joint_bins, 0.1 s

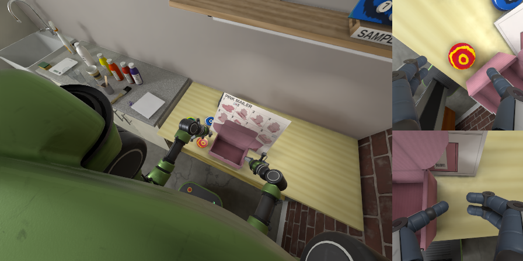R joints 9 -20 110 44 -70 57, 457 -203 83, 59 -6 -81, 1 -100 8, 28, tips 0 -23 129, 12 22 131, -12 22 130. L joints -3 -15 116 28 -71 124, 435 167 112, 12 7 -99, 59 -81 1, 105, tips 0 61 146, 12 -60 147, -12 -60 147. Torso joints 780. Base. Camera 89 28 916, 42 21 -89, 45 -90 0

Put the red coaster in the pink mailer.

128 128 128 128 128 128 57 128 128 128 128 128 128 128 128 128 129 130 124 127 130 133 229 128 128 128 128 128 128 128 128 128 128 128 128 128
